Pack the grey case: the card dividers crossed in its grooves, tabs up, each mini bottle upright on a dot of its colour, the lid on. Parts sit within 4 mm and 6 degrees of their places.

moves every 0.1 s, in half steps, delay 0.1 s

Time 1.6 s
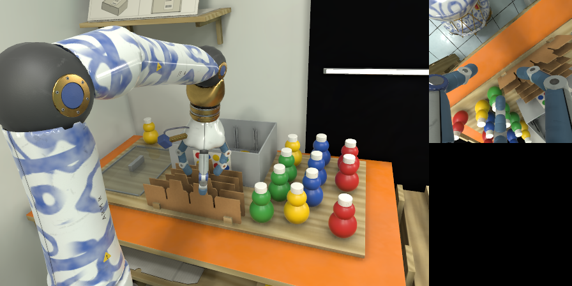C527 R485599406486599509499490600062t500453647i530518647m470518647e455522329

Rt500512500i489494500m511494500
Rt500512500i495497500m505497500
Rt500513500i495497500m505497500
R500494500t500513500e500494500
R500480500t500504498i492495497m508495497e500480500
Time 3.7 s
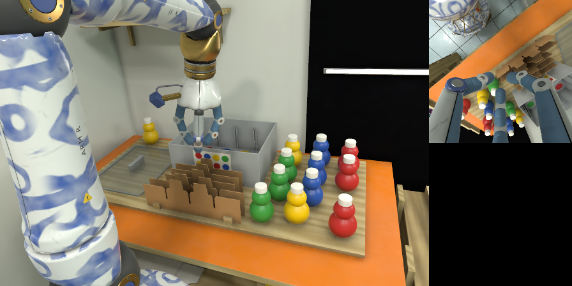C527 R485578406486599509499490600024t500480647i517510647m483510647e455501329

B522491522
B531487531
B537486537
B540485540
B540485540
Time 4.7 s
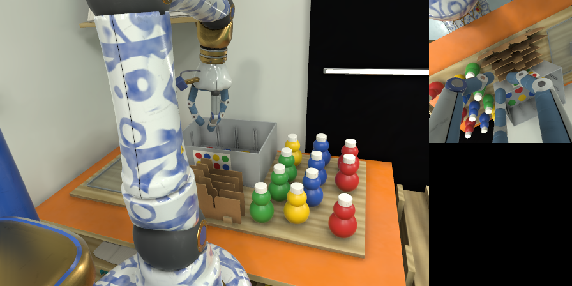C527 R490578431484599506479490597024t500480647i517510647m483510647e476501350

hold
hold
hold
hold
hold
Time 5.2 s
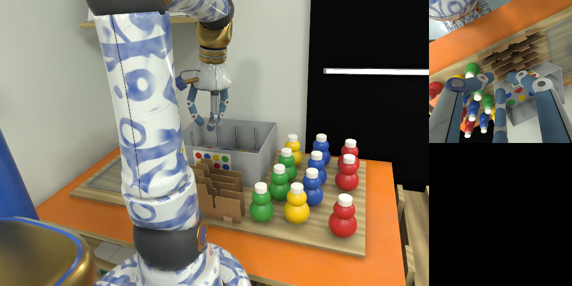C527 R490578432484599506478490597024t500480647i517510647m483510647e476501351

R493524503498512503500
R485550505497528505500
R476576509497542510500
R470592510494550513500
R472600511493550515500
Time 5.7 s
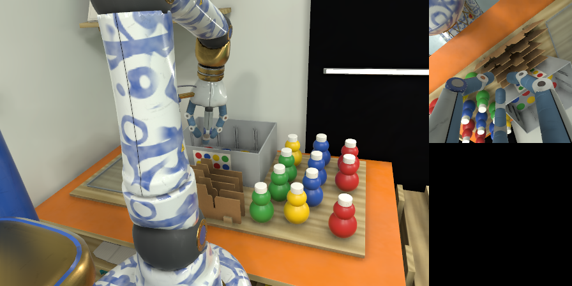C527 R486590433481598508501492600024t500480647i517510647m483510647e476501353

R473602510493548512500
R477596507494540510500
R481590508495532509500
R488574504499520506500
R495556501501510503500
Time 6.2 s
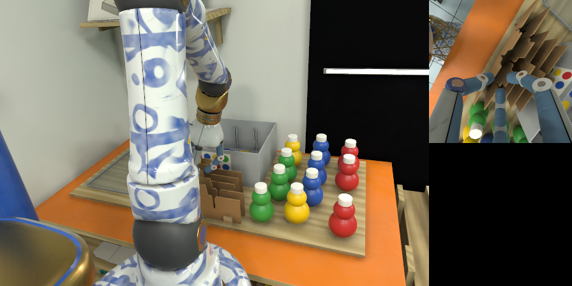C527 R480613435475596510535500594024t500480647i517510647m483510647e480503366

R498530499
R500510500500502500500
R500500500
hold
R500502500t500503500i498499500m502499500
R500520500t500505500i496498500m504498500
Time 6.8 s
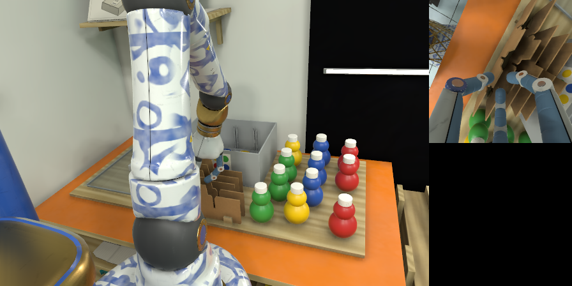C527 R480620436475596511539500592024t500480647i517510647m483510647e481505370

R498538499t500505500i496497500
R500536500t500505500i495497500m505497500
R501522498t500505500i495497500m504497500
R501510498t500505500i495497500m505497500
Rt500505500i495497500m505497500
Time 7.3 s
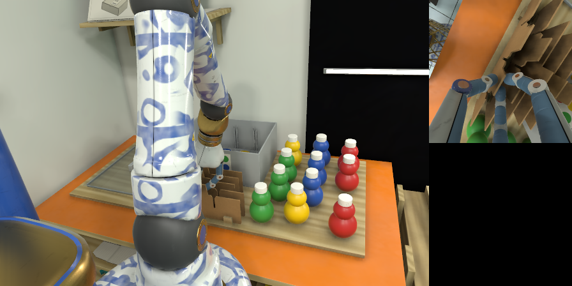C527 R479627436475596511539500592012t500487647i512507647m487507647e482506375

Rt500500499i495497500m505497500
Rt500500499i494496499m500500499
Rt500507497i493496496m506496496
R500498500t500516493i485491488m516491489
R500494500t500522488i477486480m524486482
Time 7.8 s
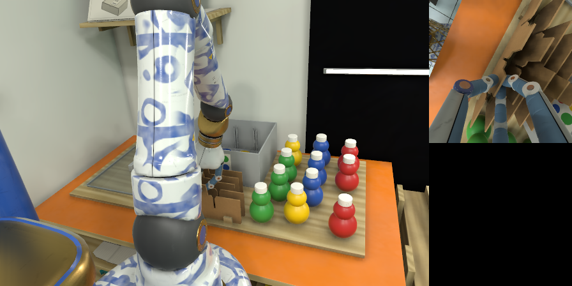C527 R479627435475596511539500592003t500489647i506504647m492505646e482506375

R500488500t500522487i476484479m525485480
R500464500
R500434500m523485481
R501406498
R500392500
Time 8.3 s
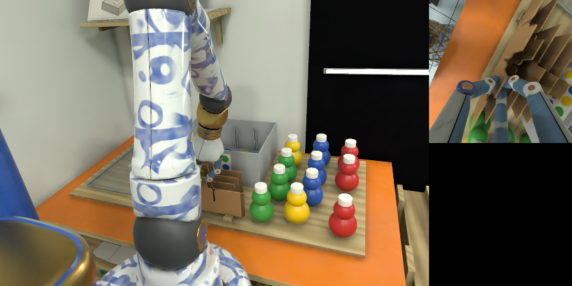C527 R479620435475596511539500592000t500492646i505505646m494505646e481505370

R501386505
R505390515500500500500
R521418550505500499500
R536452587511500497500i477484480m524485480
R546482614513500498500
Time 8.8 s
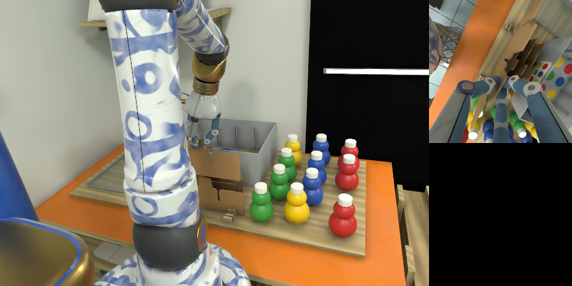C527 R481593440475596513539498592000t500492646i505505646m494505646e478502358

R549496620515500498500
R551504622516500496500
R551504622516500496500
R551504622518500497500
R551504622518500497500
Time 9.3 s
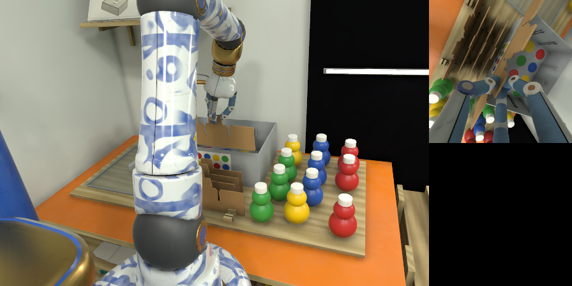C527 R494591470478595524539486591000t500492646i505505646m494505645e485508380

R549504620518500497500i478484481m525486480
R547504615516500496500
R540504596514502497500t500520487i478484482m523485481
R530504570511502497500
R517502538
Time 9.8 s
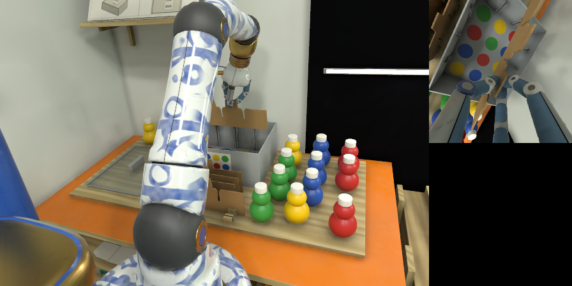C527 R507592499481592535538474589000t500492646i505505646m495505645e492522400

R505500515504500500500
hold
R500500500503500499500
hold
hold
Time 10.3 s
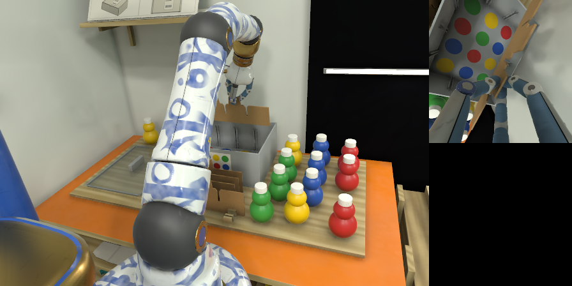C527 R509592504481591538538471588000t500492646i505505646m495505645e494526403

R498512499
R498526496501502503500i479484482m524485480
R499530497
R501526498499500502500
R502518501495500501500
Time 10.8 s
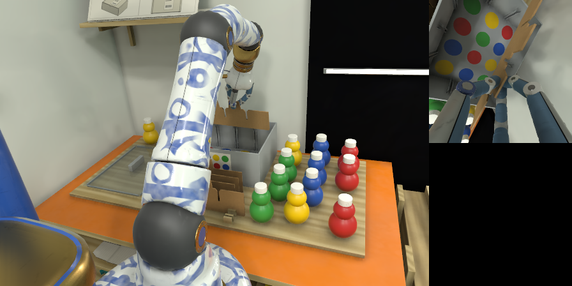C527 R509596504481590539539471587000t500492646i505505646m495505645e494525403

R502510504493500500500
R501508505494500499500
R500508507494500499500i479485483m525486480
R500510507491502499500
R499514509491502499500m523485481
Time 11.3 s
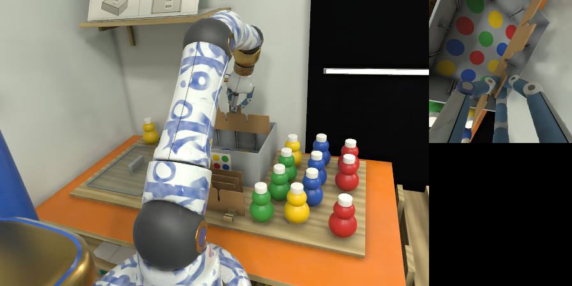C527 R509600504481592534539475589000t500492646i506505646m495505645e495529407

R502524513490500501500
R504534516489500503500
R508540519488500504500
R506544518487500506500
R507552516487500506500
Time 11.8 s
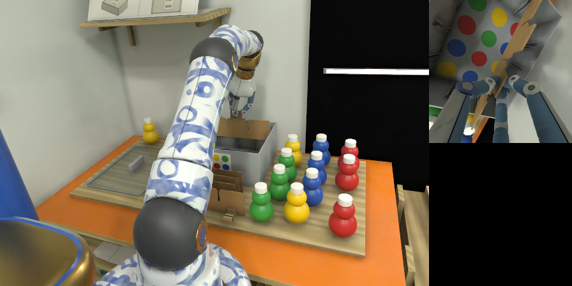C527 R510606507480594526540484590000t500492646i505505646m495505645e496540415

R509562517488500504500
R504566512491500504500
R501566505i476485480
R500552500499500502500
R500536500
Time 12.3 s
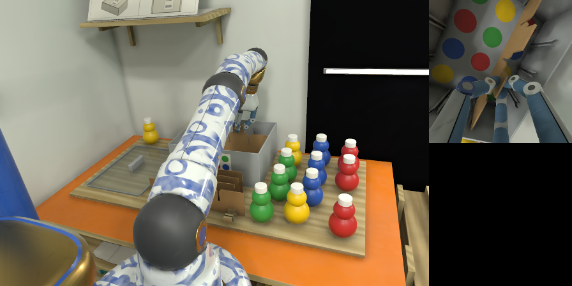C527 R511622510476596516540495591000t500492646i505505646m495505645e500559423

R500518500
R500506500
hold
hold
Ri477485480m522485481
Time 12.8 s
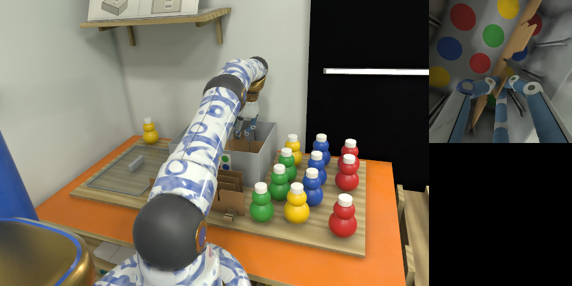C527 R511627510475596516540495592000t500492646i505505646m495505645e500560424

R500502500t500513492i484489487m515489488
Rt500499498i499498496m500498497
Rt500489500i510504500m490504501
R502500501t500489501i511505501m489505502
R500494500t500489501
R500484500t500496501
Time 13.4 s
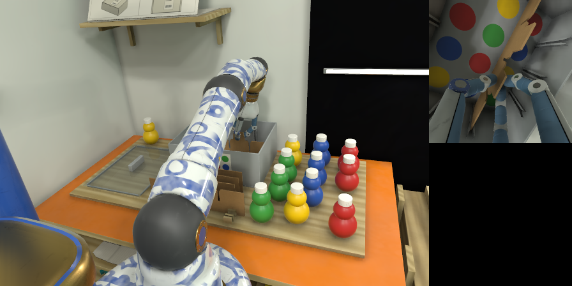C527 R511628510475596516540495592009t500485646i510506645m490506645e500560424

R498472499t500500501
R497452493t500502500
R492434481499500497500m499500500
R480440455497500493500
R468460429495500492500
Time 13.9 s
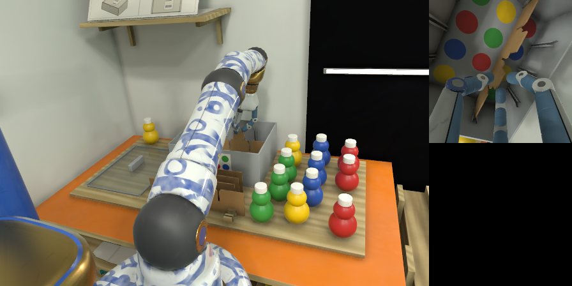C527 R511620510476596516540495591023t500480647i517510646m483510647e499554422

R461476406494500491500
R455486389491500488500e446386423
R449494376489498487500e440400417
R446498372489498487500
R446500372489500487500
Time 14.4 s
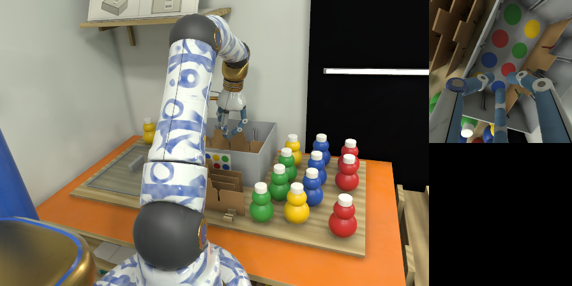C527 R500612485485598511540496592023t500481647i517510647m483510647e487524403

R448500373488500486500
R447504375488500486500
R448512380489500487500
R458526400490500489500
R474544435492500493500
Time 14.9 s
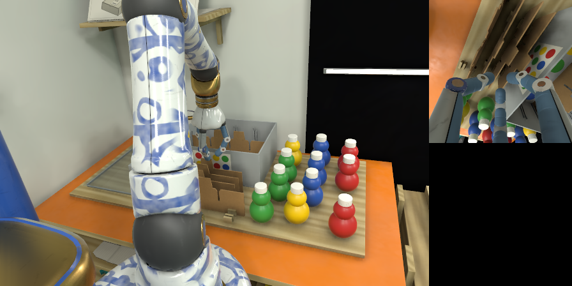C527 R486613452497600504539498592023t500481647i517510647m483510647e476508380

R488546469
R496526491
R499508497497500501500
R500500500
hold
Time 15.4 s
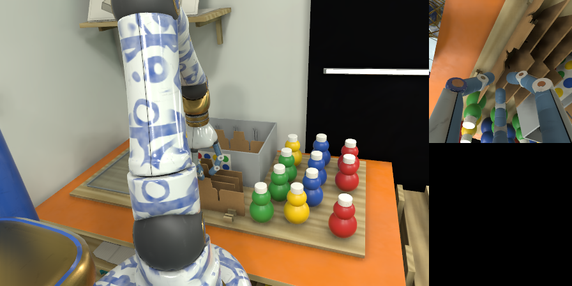C527 R482620443500600500539500592023t500480647i517510647m483510647e475507379

R502508501t500505500i496497500m505497500
R502530501
R503540502t500505500i496497500m505497500
R502532501t500505500i496497500m505497500
R501516498t500505500i496498500m505497500
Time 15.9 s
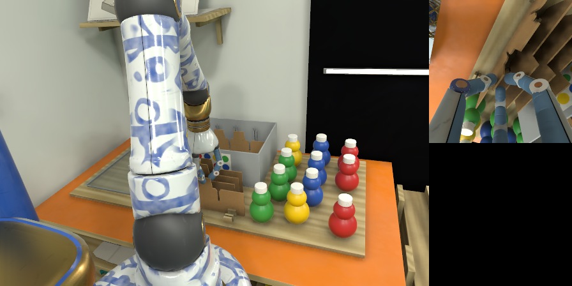C527 R483625443500600500539500592014t500485647i513508647m487507647e475509382

Rt500505500i495498500m505497500
Rt500501500i495497500m506497499
Rt500501499i499499499m503498498
Rt500509496i491494494m510493493
Rt500517490i482489486m518488486
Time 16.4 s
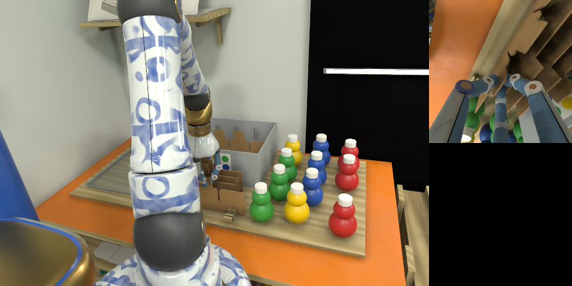C527 R483627443500600500539500592004t500489647i509506647m492505648e475509383

R500498500t500522486i476486480m525485479
R500494500t500520487i477486481m524485480
R500480500i478486482
R500456500m523485481
R500430500
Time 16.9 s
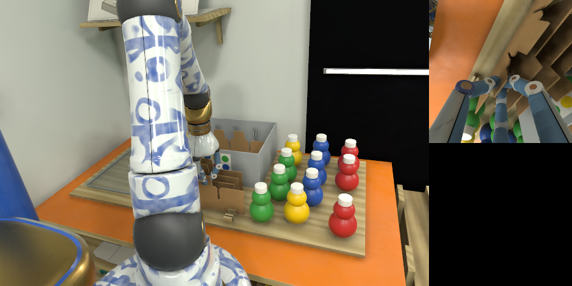C527 R483626443500600500539500592000t500492645i506505645m495505645e475509382

R500408500
R500396500
R502394501
R507402516500500500500
R519420546503500499500
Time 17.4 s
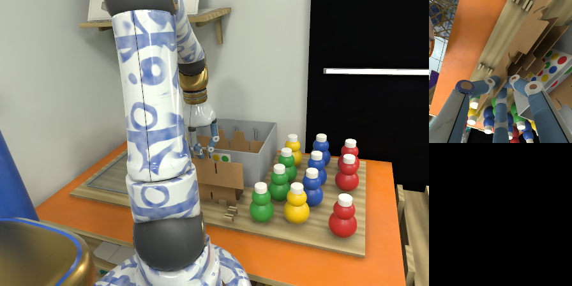C527 R483605443500600500539500592000t500492645i506505645m495505645e475504370

R532448578503500499500
R542478600504500500500
R545496611506500501500
R547504612509500501500
R547504612509500501500
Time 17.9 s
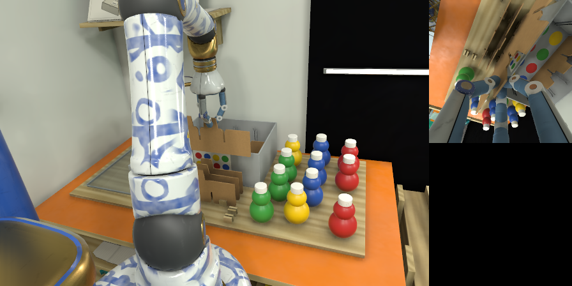C527 R491590463500600503539497592000t500492645i506505645m495505645e477509382

R546504610507500500500
R541504599507500500500
R532504578507500500500
R521504550
R512502523504500500500
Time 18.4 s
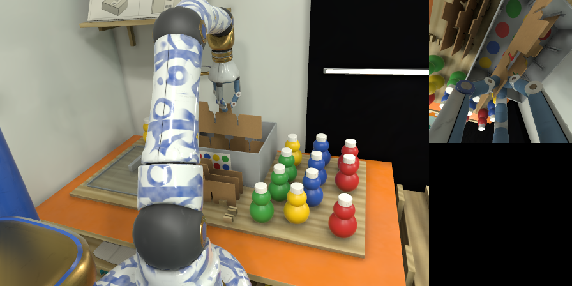C527 R501591487499600508539493592000t500492645i506505645m495505645e483524404

hold
R500500500
hold
R500508500
R499518497500502500500
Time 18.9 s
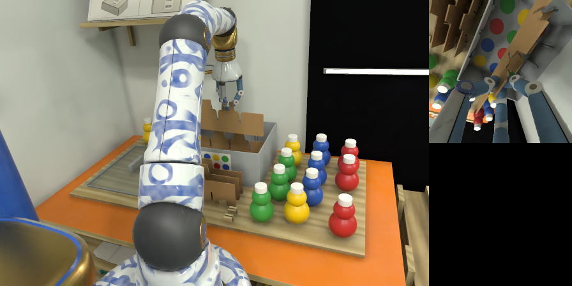C527 R503591491499600510539491592000t500492645i506505645m495505645e484526406

R499526497
R501530498
R500528500497500498500
R499522502495500497500
R497522505494500494500
